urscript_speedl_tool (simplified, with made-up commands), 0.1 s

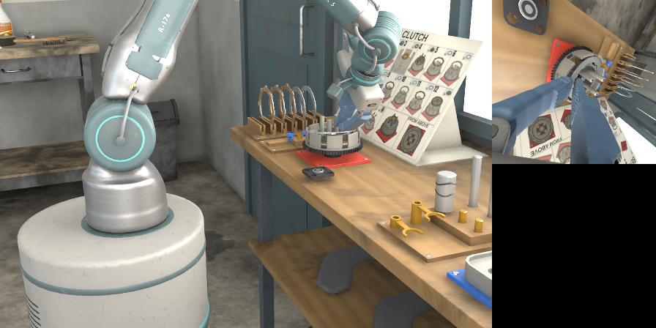R 205 346 1319, -17 81 56, -26 -59 77, 5. Base. Camera 437, -1 31 95, 100 3 0

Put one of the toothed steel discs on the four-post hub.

speedl(in_tool([0.006, 0.009, 0.007, 1.04, 0.03, 0.00]), a=5)
rq_move(234)
set_base([0.000, 0.000, 0.00])
